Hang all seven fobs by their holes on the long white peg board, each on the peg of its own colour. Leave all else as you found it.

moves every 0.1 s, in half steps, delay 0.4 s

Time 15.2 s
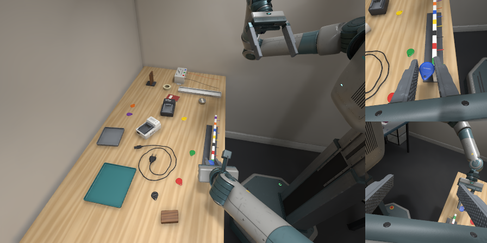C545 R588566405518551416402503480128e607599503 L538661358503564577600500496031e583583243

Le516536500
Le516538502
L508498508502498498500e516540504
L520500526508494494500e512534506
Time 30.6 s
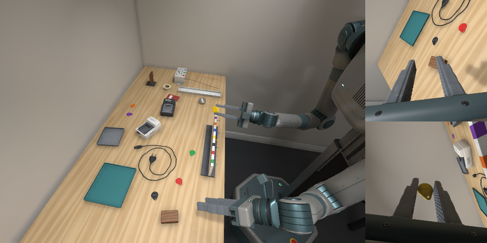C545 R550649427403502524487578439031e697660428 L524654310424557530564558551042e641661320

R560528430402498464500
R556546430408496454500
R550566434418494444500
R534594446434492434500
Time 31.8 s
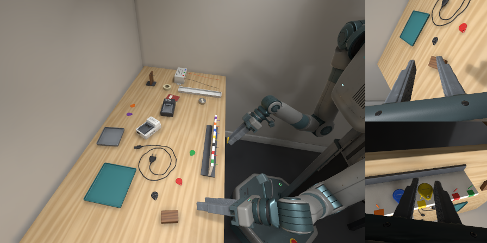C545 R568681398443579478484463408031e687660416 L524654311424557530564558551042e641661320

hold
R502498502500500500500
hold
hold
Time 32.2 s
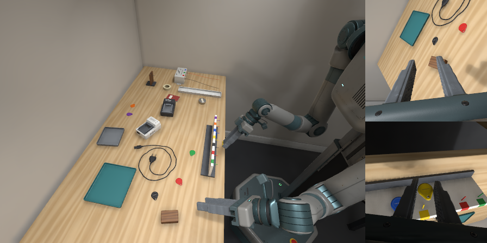C545 R564686398447583480482466408031e679660415 L524654310424557530564558551042e641661320

hold
hold
hold
R502500502
hold
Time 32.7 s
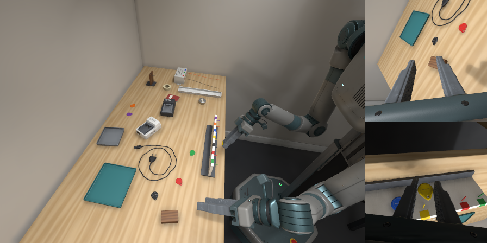C545 R564686398447583480482466408031e679660415 L524654310424557530564558551042e641661320

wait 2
R496492506
R490488512500498500500
R486488512
R486494510
R488496506
R490498504
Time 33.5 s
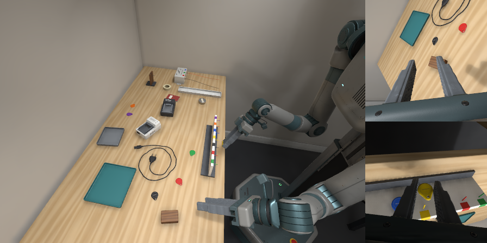C545 R564687399448583480482466408031e678660415 L524654310424557530564558551042e641661320

R494500504
R494500504
R492500504
R490500502
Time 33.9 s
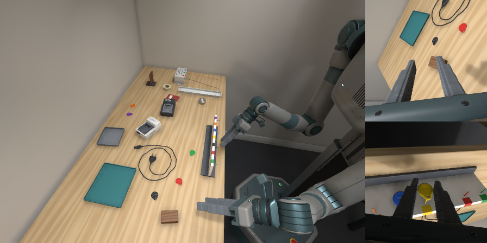C545 R561685400448583479483466408031e675661417 L524654310424557530564558551042e641661320

R490500502
R488500504
R488500504
R490500504
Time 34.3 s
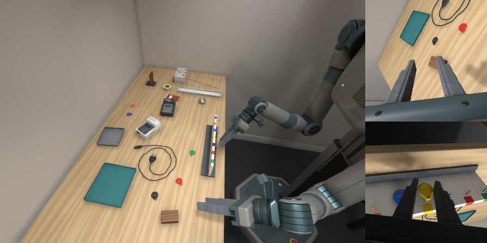C545 R560685401448583479483466407031e673661417 L524654310424557530564558551042e641661320

R492500502
R494498502
hold
hold
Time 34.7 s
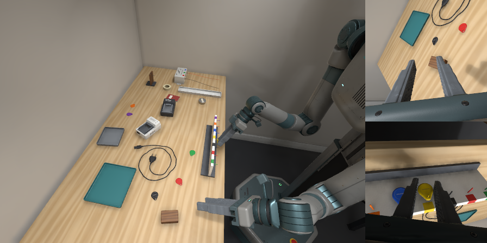C545 R557686401448583479483466407031e671661417 L524654310424557530564558551042e641661320

hold
R502498500498500500511
hold
hold
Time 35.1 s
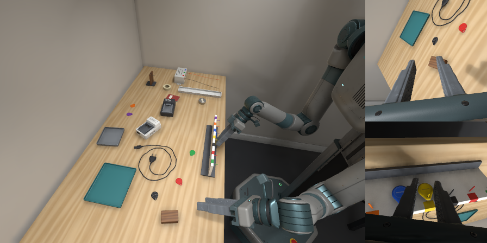C545 R555686401448583479483466407031e670661418 L524654310424557530564558551042e641661320

hold
hold
hold
R522486502 L500504524502502500528
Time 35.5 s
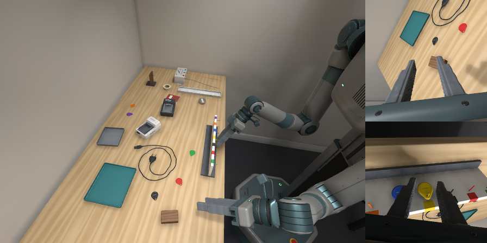C545 R555686401448583479483465408042e670661418 L524654310424557530564558551042e641661320

R544470506502498502500 L500514550504504498500
R568448518512484508500 L500524586508514494500
R574434534524466514500 L502532610514526490500
R554436552538446520500 L501536626520540482500
R526448562548430524500 L499540636524550474500
R502464566556420526500 L497542638524556468500
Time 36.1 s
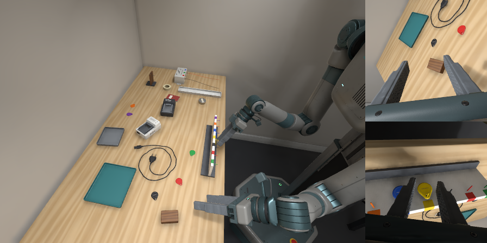C545 R557685401448583479483465408042e672661418 L524655312424557531564557551070e641661322

R492476566560418528500 L499542636520558466500
R488480562560420530500 L501540636516560464500
R488480562562420530500 L503540636510558462500
R486480560562422528500 L501538632506556462500
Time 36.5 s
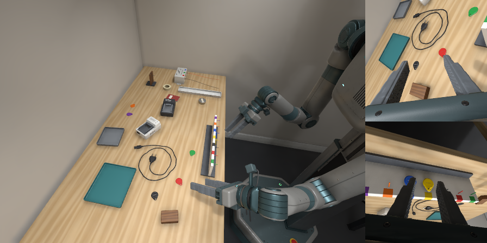C545 R568673409444581480513485402042e677662435 L523662335439559552579545541070e636660324

R486480558564422528500 L501538626500552464500
R484480556566424528500 L498536622498544470500
R484480556566426528500 L500536616496534478500
R484478554568426526500 L500530598496522486500
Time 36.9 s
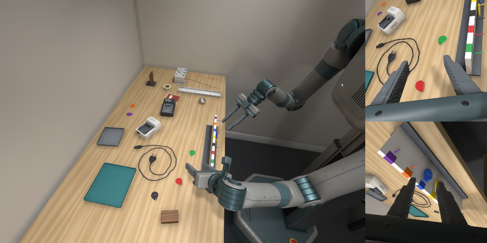C545 R566669420440577481557526422042e673657467 L522670359475562574596523514070e619655323

R484478552570428526500 L502522574496512494500
R484478550572428526500 L500512542
R484478548572428526500
R484478546572430524500
